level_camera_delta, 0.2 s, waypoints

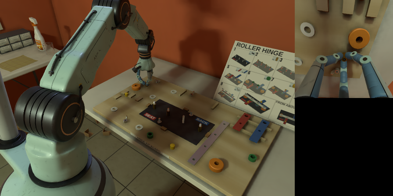R -26 604 1013, 0 100 0, -41 0 91, 8, tips 0 -11 146, 11 6 146, -11 6 146. Base. Camera 650, -2 57 82, 100 4 0

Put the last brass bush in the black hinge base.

R502480496500500500492t500510495i487493492m513493492 B500500500
